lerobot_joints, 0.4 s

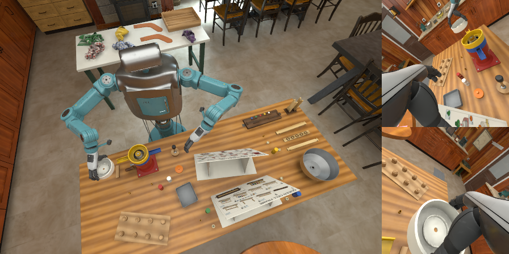R joints 72 52 -54 109 48 -91 57, 549 -285 259, 0 0 -100, 98 -22 0, 96, tips 15 -19 119, 21 112 121, 4 110 123. L joints 86 66 -58 110 99 -76 -8, 466 262 338, 0 0 -100, -62 78 0, 96, tips 15 27 114, 22 -121 114, 4 -121 116. Torso joints 315. Base. Camera 875 220 1233, -49 2 -87, 7 100 -2
{"right_j1.pos": 72.0, "right_j2.pos": 51.9, "right_j3.pos": -53.7, "right_j4.pos": 109.4, "right_j5.pos": 47.7, "right_j6.pos": -91.1, "right_j7.pos": 57.4, "right_grip.pos": 100, "right_thumb_x.pos": 15.4, "right_thumb_y.pos": -19.0, "right_thumb_z.pos": 119.4, "right_index_x.pos": 21.2, "right_index_y.pos": 111.9, "right_index_z.pos": 120.9, "right_middle_x.pos": 4.1, "right_middle_y.pos": 109.8, "right_middle_z.pos": 123.0, "left_j1.pos": 86.5, "left_j2.pos": 66.4, "left_j3.pos": -57.7, "left_j4.pos": 109.8, "left_j5.pos": 99.2, "left_j6.pos": -76.0, "left_j7.pos": -8.1, "left_grip.pos": 100, "left_thumb_x.pos": 15.1, "left_thumb_y.pos": 26.9, "left_thumb_z.pos": 114.2, "left_index_x.pos": 21.7, "left_index_y.pos": -121.3, "left_index_z.pos": 114.1, "left_middle_x.pos": 4.0, "left_middle_y.pos": -121.4, "left_middle_z.pos": 116.2, "t1.pos": 315.0, "forward.pos": 0.0, "left.pos": 0.0, "turn_left.pos": 0.0}

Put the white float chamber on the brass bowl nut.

{"right_j1.pos": 76.1, "right_j2.pos": 48.5, "right_j3.pos": -52.2, "right_j4.pos": 113.2, "right_j5.pos": 52.4, "right_j6.pos": -96.2, "right_j7.pos": 55.5, "right_grip.pos": 100, "right_thumb_x.pos": 14.4, "right_thumb_y.pos": -11.0, "right_thumb_z.pos": 121.4, "right_index_x.pos": 20.4, "right_index_y.pos": 99.6, "right_index_z.pos": 125.0, "right_middle_x.pos": 4.1, "right_middle_y.pos": 103.8, "right_middle_z.pos": 124.0, "left_j1.pos": 86.4, "left_j2.pos": 66.5, "left_j3.pos": -57.7, "left_j4.pos": 109.8, "left_j5.pos": 99.2, "left_j6.pos": -75.9, "left_j7.pos": -8.2, "left_grip.pos": 100, "left_thumb_x.pos": 15.3, "left_thumb_y.pos": 27.9, "left_thumb_z.pos": 113.7, "left_index_x.pos": 21.7, "left_index_y.pos": -121.3, "left_index_z.pos": 114.0, "left_middle_x.pos": 4.0, "left_middle_y.pos": -120.9, "left_middle_z.pos": 115.8, "t1.pos": 314.9, "forward.pos": 0.0, "left.pos": 0.0, "turn_left.pos": 0.0}
